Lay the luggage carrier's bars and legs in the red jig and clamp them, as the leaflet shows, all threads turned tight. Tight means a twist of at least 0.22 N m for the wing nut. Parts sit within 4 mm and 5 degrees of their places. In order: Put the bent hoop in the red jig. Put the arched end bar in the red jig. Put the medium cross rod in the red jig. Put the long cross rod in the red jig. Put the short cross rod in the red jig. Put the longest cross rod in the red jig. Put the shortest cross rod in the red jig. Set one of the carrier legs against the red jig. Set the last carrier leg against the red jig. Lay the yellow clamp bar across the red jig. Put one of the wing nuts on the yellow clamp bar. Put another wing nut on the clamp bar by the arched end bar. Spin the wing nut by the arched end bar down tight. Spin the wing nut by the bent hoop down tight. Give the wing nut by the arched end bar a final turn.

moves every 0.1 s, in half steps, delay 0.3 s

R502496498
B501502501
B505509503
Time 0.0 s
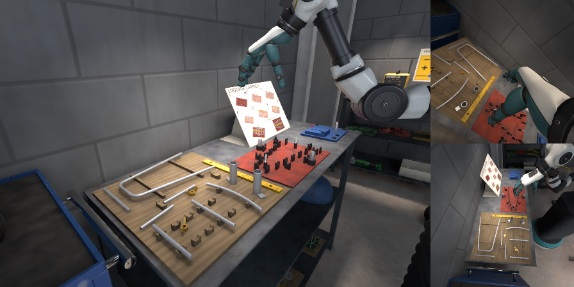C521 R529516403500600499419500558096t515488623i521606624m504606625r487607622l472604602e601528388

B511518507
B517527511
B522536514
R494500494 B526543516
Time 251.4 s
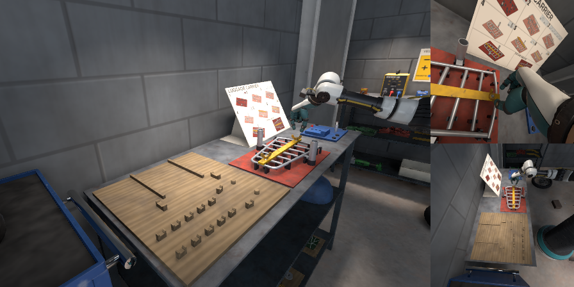C521 R588573481500600500455500589015t515526624i515568626m507543574r490540566l478539559e659543406

Rt537558461i507559475m496597531r492575548l488543545
Rt504560455i508537479m500600497r492605515l477576526
Rt490539469i507516487r495584487l482572502
Rt488518486i505507493m502514491r500531486l495546482
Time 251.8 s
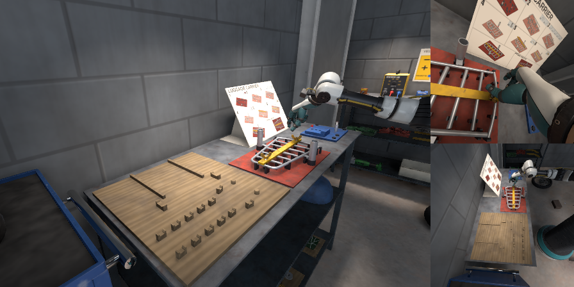C521 R588573481500600500455500589017t551545619i516601624m505553606r490539584l481538567e659542406

Rt498500501i499494506m500492505r501503497l500512492
Rt498487509i491463524m499458520r501474515l502498501
Rt490473513i490429528m500414501r504432511l506461515
Rt477460509i495421516m502408466r506407478l515428496
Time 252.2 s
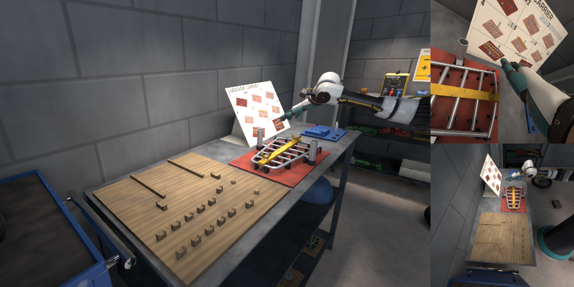C521 R588573481500600500455500589027t559602575i526640600m504648608r483639604l459617590e659542406

Rt467454499i499446503m503438450r506427453l516430468
Rr503467452l507458457
Rt486482495i500490497l505489473
Rt494496496i501496499m500499496
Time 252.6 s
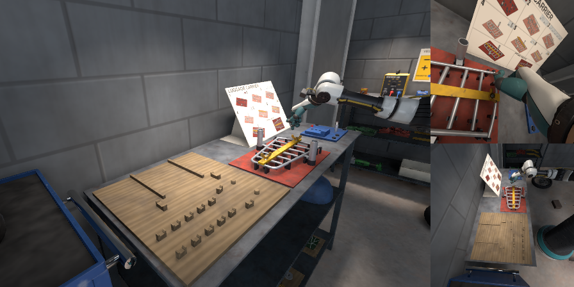C521 R588573481500600500455500589000t543572588i516565628m505552600r488555605l473563599e659542406

R502496498500502500500t498498498i501496499r500501497l501500497
R504498500500516500500
R508500502500530500500t498499499
R510504502500540500500t499499498
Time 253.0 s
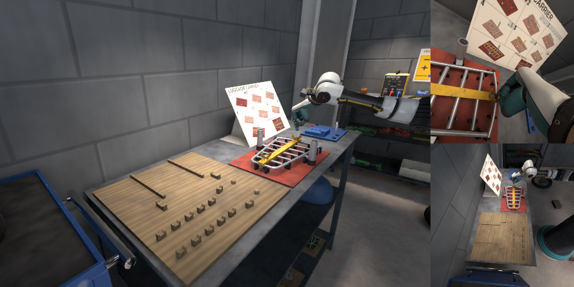C521 R588573481500600500455500589000t524545583i517549625m506544575r490540568l477538563e659542406

R510504504500542500500t499500498
R508504504500542500500t499500498
R510504504500540498500
R510504502500540498500
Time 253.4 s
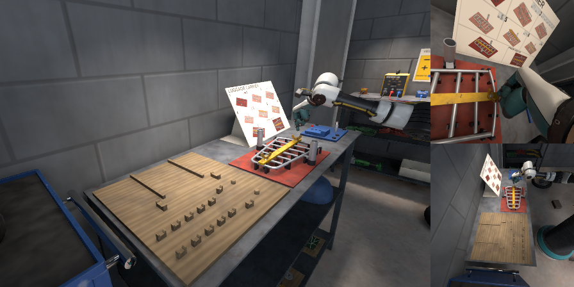C521 R589574482500600500474500596000t522544581i517548625m506543574r490541566l478538560e655547405

R510502502502540498500
R508502502502542500500
R508502502500538500500
R506502500500524500500
